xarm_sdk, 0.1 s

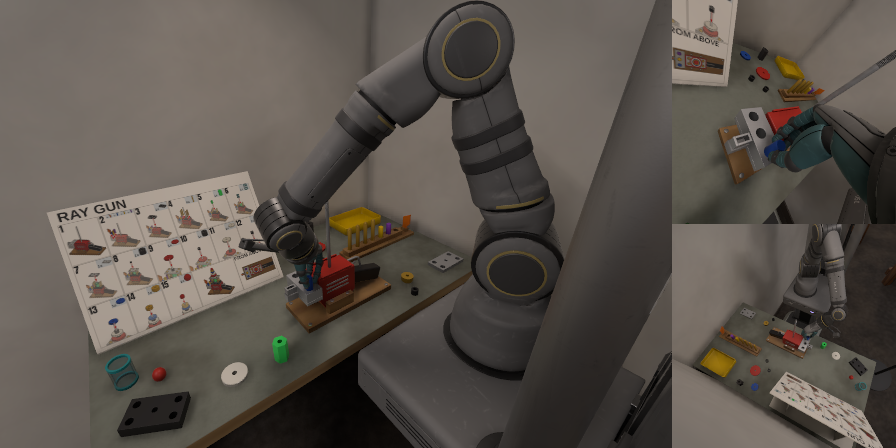R 369 151 119, 6 1 -100, 50 -86 2, 9, tips 12 27 104, 20 49 105, 5 47 105. Base. Camera -94 408 507, 73 -52 -45, -59 -81 -3
arm.set_servo_cartesian([368.5, 151.2, 118.9, 178.6, -3.4, 30.3])
arm.set_gripper_position(92)
arm.move_thumb(12.4, 26.8, 104.3)
arm.move_index(20.2, 49.1, 105.5)
arm.move_middle(4.7, 47.2, 104.9)
base.move(0.0, 0.0, 0.0)

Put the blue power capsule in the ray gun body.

arm.set_servo_cartesian([368.5, 151.4, 119.0, 178.7, -3.5, 30.3])
arm.set_gripper_position(0)
arm.move_thumb(12.4, 29.9, 103.3)
arm.move_index(19.2, 46.1, 104.5)
arm.move_middle(4.7, 46.2, 104.9)
base.move(0.1, -0.1, 0.0)
